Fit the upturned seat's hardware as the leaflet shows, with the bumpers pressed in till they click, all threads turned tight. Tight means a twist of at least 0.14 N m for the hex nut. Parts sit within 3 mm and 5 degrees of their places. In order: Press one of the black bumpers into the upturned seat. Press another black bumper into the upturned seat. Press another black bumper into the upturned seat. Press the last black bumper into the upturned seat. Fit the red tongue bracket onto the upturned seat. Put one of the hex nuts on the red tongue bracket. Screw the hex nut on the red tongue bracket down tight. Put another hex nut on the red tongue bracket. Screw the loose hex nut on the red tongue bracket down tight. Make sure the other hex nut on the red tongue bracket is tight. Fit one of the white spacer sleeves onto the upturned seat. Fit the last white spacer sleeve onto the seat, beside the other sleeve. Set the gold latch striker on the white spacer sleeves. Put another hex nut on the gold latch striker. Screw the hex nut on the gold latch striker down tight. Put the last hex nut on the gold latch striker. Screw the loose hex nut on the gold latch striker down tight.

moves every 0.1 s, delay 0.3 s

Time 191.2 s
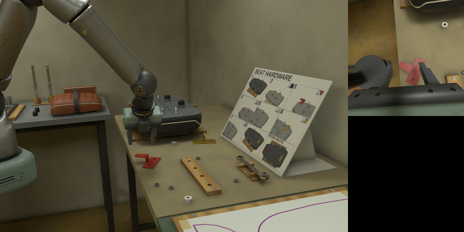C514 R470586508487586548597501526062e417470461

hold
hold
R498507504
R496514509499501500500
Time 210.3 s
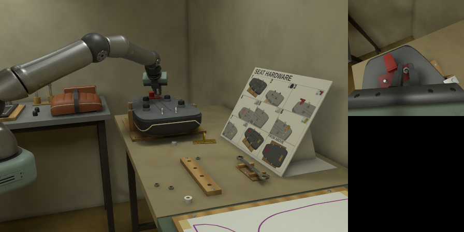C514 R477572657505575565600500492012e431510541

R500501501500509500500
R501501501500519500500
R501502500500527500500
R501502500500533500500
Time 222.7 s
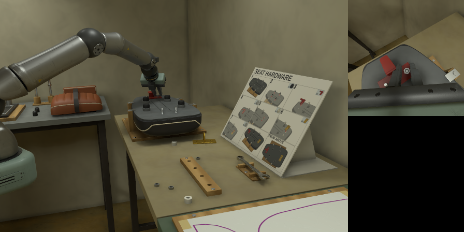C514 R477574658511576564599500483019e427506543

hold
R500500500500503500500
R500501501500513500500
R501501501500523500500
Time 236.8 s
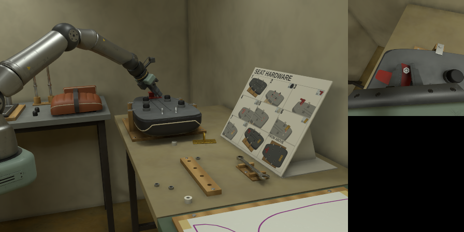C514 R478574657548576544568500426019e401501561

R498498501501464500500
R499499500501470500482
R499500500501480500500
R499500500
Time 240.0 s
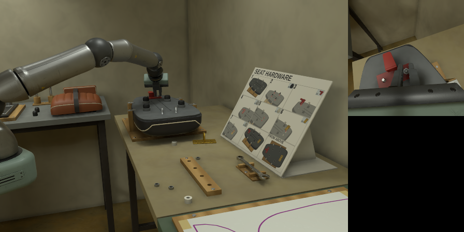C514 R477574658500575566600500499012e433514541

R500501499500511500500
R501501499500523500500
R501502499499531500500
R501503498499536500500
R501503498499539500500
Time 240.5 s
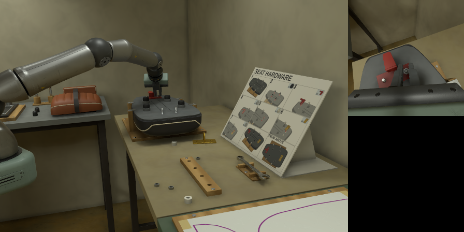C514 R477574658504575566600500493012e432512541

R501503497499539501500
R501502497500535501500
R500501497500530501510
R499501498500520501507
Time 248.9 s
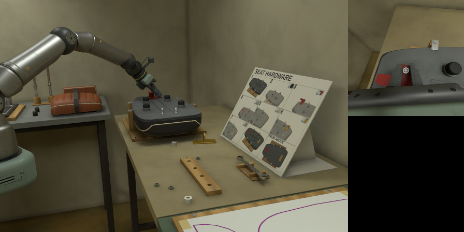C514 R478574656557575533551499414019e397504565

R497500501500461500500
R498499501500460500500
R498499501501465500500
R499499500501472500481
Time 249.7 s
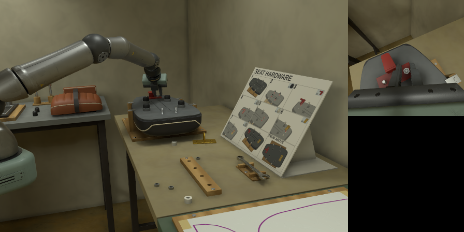C514 R477574658504576565600500494016e432512541

hold
R500500500500511500500
R501501500500523500500
R501501500500531500500
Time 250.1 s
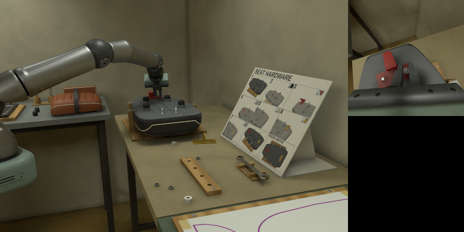C514 R477574658500576565600500500012e433515541

R501502499499536500500
R501502498499539500500
R501502498500539501500
R501501498501535501500
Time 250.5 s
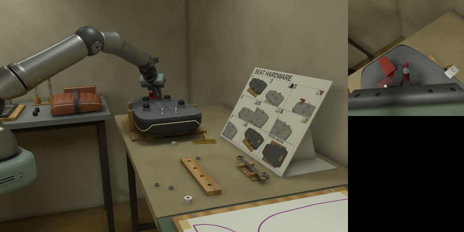C514 R477574657524575561593499464012e426504544

R500501498500530500510
R500500499500520500507
hold
R500500501501495500500
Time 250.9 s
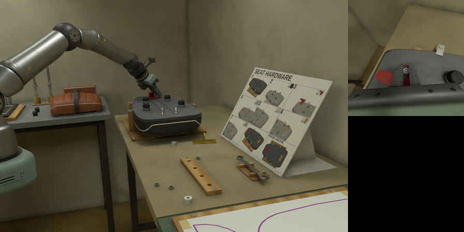C514 R478574657553575539560500420012e402500560

R499500502500483500500
R498501501500473501500
R498501501500466501500
R497500501500462500500e561503460
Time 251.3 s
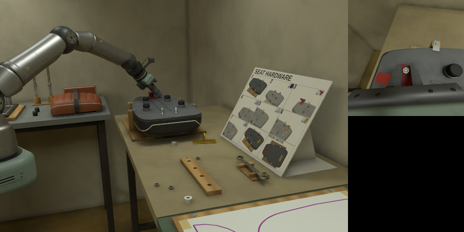C514 R478574657554575537557500418019e398503564

R498500502500461500500
R498499501501462500500
R498498500501467500500
R499499499501476500482
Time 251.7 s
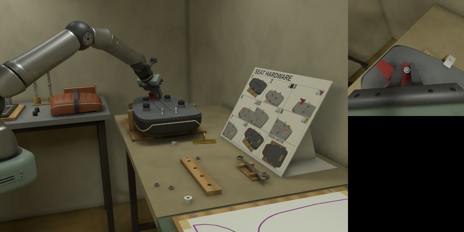C514 R477575657528576558590500457019e417500550

R499500500500487500500
R499501500500496500500
hold
R500501500500504500500
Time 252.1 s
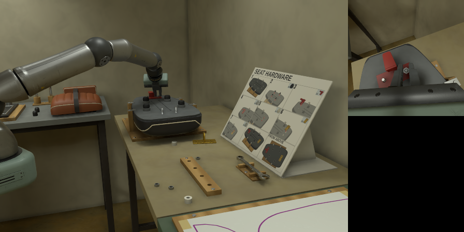C514 R477574657501575566600500498012e433513540

R500501500500513500500
R500502500499523500500
R501503500499532500500
R501503499499537500500
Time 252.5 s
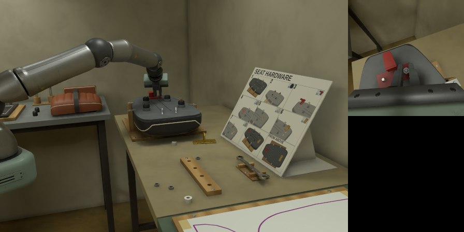C514 R477574657504575566600500495012e433514540

R501503499500538501500
R501503498500538501500
R501502498500534501500
R500501499500528500510
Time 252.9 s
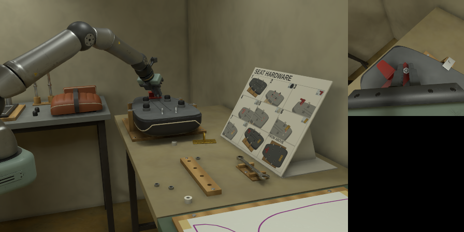C514 R478574657535575555585499447012e418500548

R500501499500517500507
hold
hold
hold
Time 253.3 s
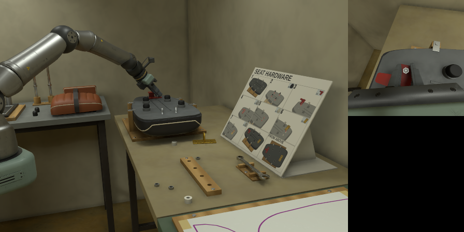C514 R478574656557575534552499414021e398502563

R499500501500492500500
R499501502500481501500
R498502501500471501500
R498501502500464500500
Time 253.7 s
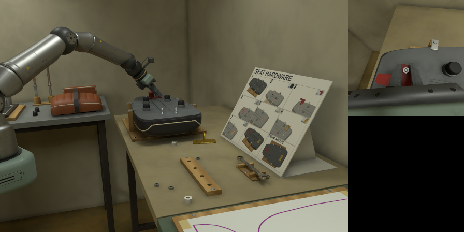C514 R478574656557575533552499414018e397504565

R497501502500461500500
R497500501500461500500
R498499500500463500500
R498499500501469500500
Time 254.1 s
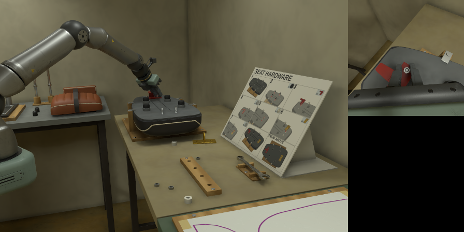C514 R477575657535576555584499447019e411499554

R499500499501478501482
R499500499500489501500
R499501499500497500500
hold
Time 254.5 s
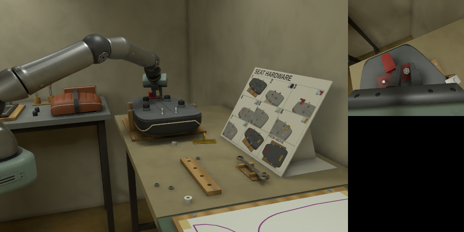C514 R477574658505575565600499494018e431511541

hold
hold
hold
hold
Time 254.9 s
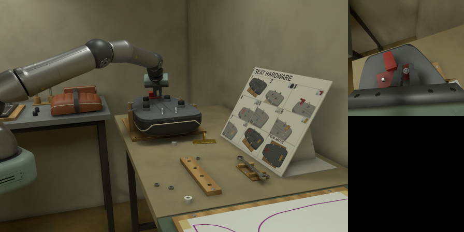C514 R477574658500575566600500500012e433515541

R500500499499505500500
R500501500499515500500
R501501500499525500500
R501502499499533500500
R501503498500538500500
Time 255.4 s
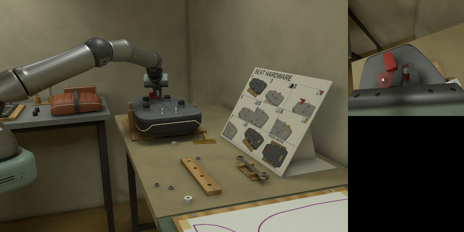C514 R477574658504575566600500494012e433514541

R501503498500539500500
R501502498500538501500
R501501498500534501500e459511530
R500501498500527501510
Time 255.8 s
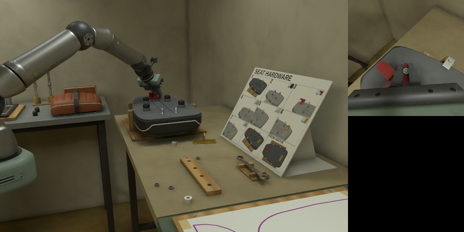C514 R478574657537575555584499445012e417500549

R499500499500515501507
hold
hold
R499500501501498500500
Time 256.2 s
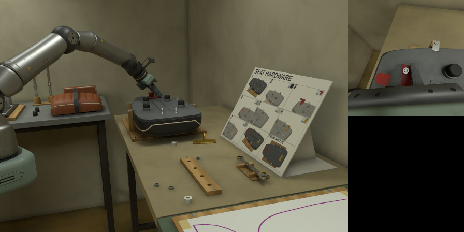C514 R478574656557576533551499414020e399503564

R499500501501490500500
R499500502500479500500
R498501502500469500500
R497501502500463500500
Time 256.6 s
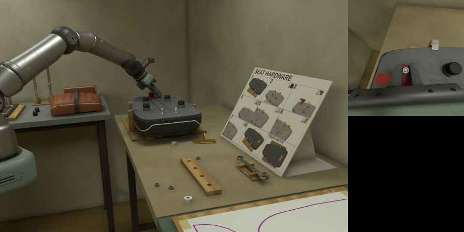C514 R478575656556575534553500415018e398503564

R497501501500461500500
R497500501500461500500
R498499500500464500500
R499499500501470501482
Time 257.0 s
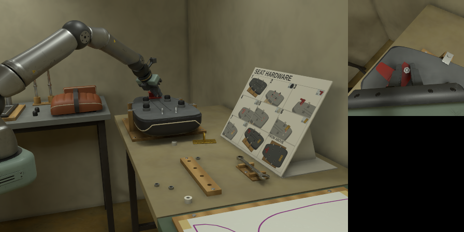C514 R477575657534576556586499449019e413499552

R499500500501480501500
hold
hold
hold
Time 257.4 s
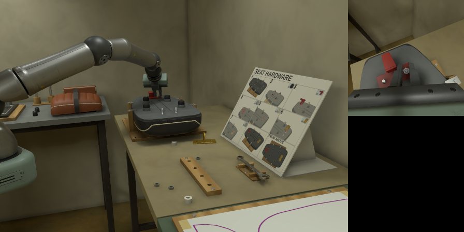C514 R477574658503576565600500496012e432512541

R500501500500507499500
R500501500500517499500
R501502500499527500500
R501502499499534501500
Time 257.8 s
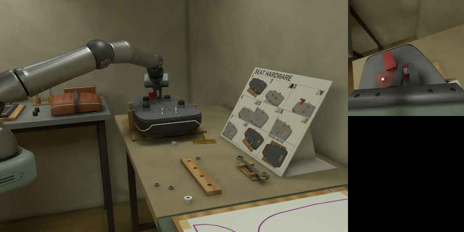C514 R477574658501575566600500498012e434516540

R501503499499538501500
R501503498500539501500
R501502498500537500500
R501501498500532500500
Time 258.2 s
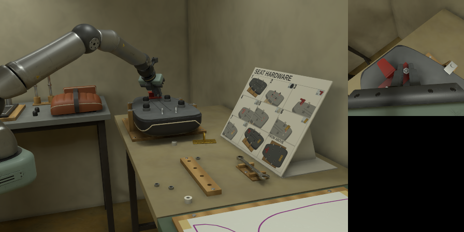C514 R478574657530575558589499455012e423502546

R500501498500524501510
R499500499500513501507
hold
hold
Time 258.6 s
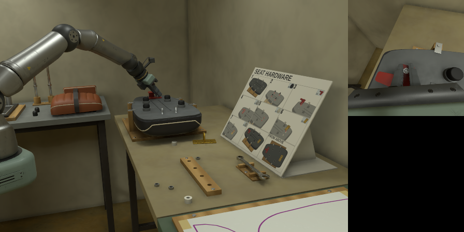C514 R478574657555575536556499417015e400501562

R499500502501497500500
R499500502501487500500
R498501502500476500500
R498501502500468500500
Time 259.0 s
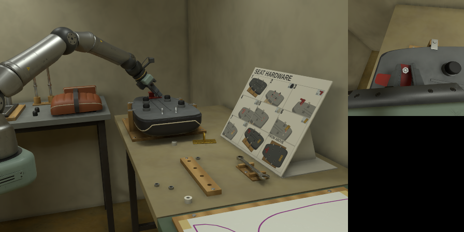C514 R478574656557576532550499413021e398504565

R498501502500463500500
R497501501500461500500
R497500501500461500500
R498499501500465501500
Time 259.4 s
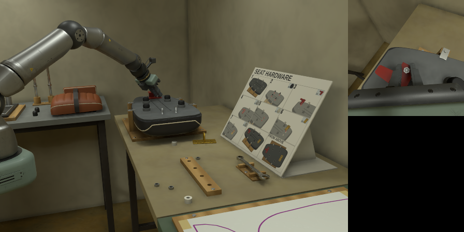C514 R477575657540576552579499439019e408499556

R499499500501471501482
R499500499501483500500
R499500499500494500500
hold
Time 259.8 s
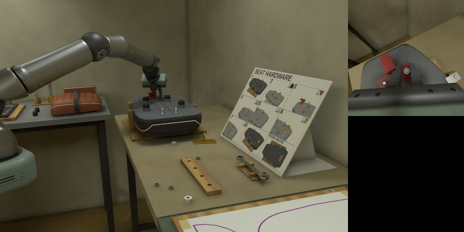C514 R477574658507576565599500489018e430509542

R500500499500500500500
hold
hold
R500500499500511500500
R501501500499523500500
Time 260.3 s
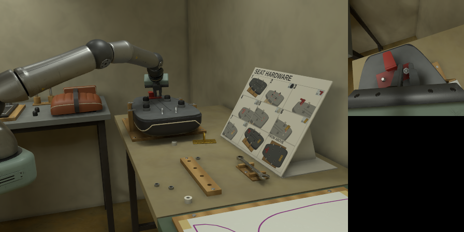C514 R477574658500575566600500500012e434515541

R501502499499531500500
R501502499499536500500
R501503498499538500500
R501502498500539501500
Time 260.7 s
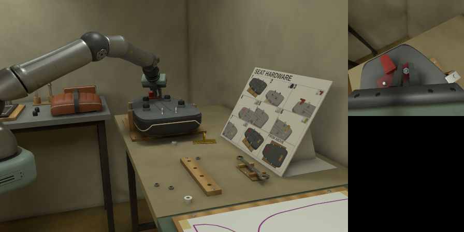C514 R477574658515576564597500477012e430509541

R501501498500536501500
R500501498500530501510
R499500498500520500507
R499500500
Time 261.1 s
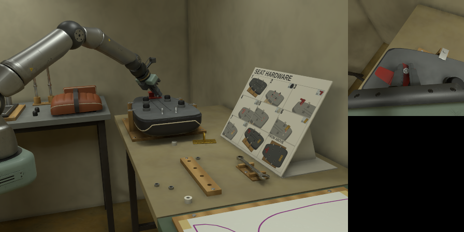C514 R478574657548575545569499427012e407499557

R499500502501495500500
R499500502501483500500
R498501502500473500500
R498502502500465501500
